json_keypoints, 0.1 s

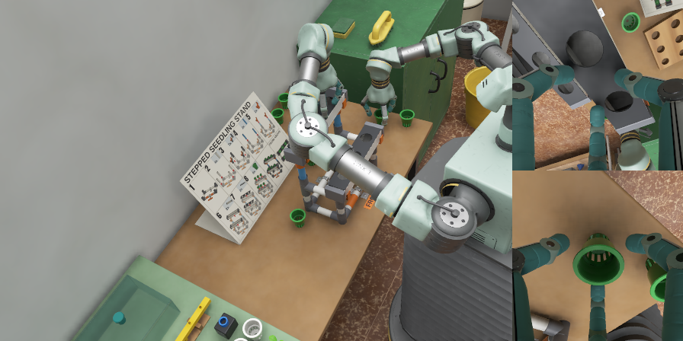R 558 -278 43, 0 0 -100, -95 -32 0, 66, tips 0 -41 146, 35 21 147, -35 20 146. L 550 14 329, 0 0 -100, 98 20 0, 49, tips 0 29 147, 31 -18 147, -29 -17 147. Base. Camera -194 786 1329, 56 -36 -75, -70 -68 -20
{"right": {"points": [558.4, -278.2, 162.7, 598.7, -264.7, 42.6, 517.4, -291.7, 42.8], "thumb": [0.0, -41.0, 146.4], "index": [35.1, 20.8, 146.7], "middle": [-35.2, 20.4, 146.2]}, "left": {"points": [550.2, 14.0, 449.1, 584.0, 20.6, 329.0, 516.1, 6.8, 329.2], "thumb": [0.0, 28.6, 146.6], "index": [31.0, -18.1, 146.9], "middle": [-28.9, -17.0, 146.9]}, "base": [0.0, 0.0, 0.000]}

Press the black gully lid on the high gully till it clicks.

{"right": {"points": [558.5, -278.2, 162.7, 598.7, -264.8, 42.5, 517.5, -291.8, 42.8], "thumb": [0.0, -40.6, 146.4], "index": [34.9, 20.8, 146.8], "middle": [-35.3, 20.4, 146.1]}, "left": {"points": [551.3, 13.7, 445.9, 582.5, 19.7, 325.9, 519.7, 7.0, 326.0], "thumb": [0.0, 28.1, 146.0], "index": [27.0, -16.1, 146.9], "middle": [-24.9, -14.0, 146.9]}}
